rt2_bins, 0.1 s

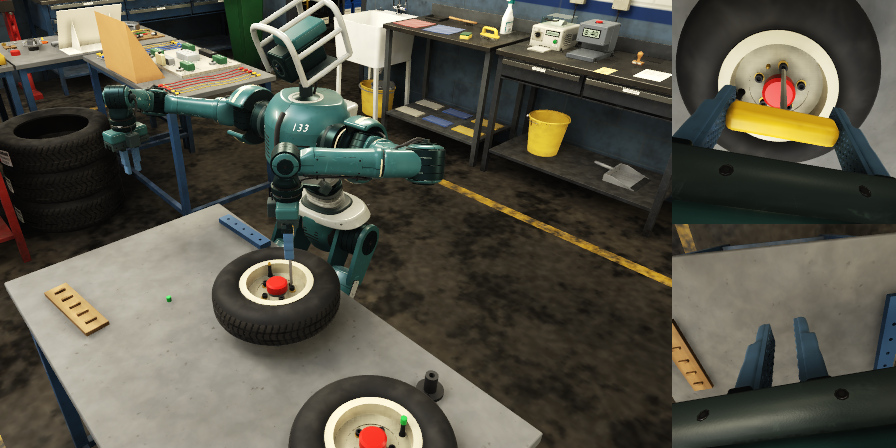R 419 -322 243, 0 1 -100, -100 3 0, 20. L 404 278 234, -1 0 -100, 76 65 0, 84. Base. Camera 1142 1002 922, -66 -53 -53, -63 78 1

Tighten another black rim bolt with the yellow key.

0 128 128 128 128 128 128 210 128 128 128 128 128 174 81 128 128 128
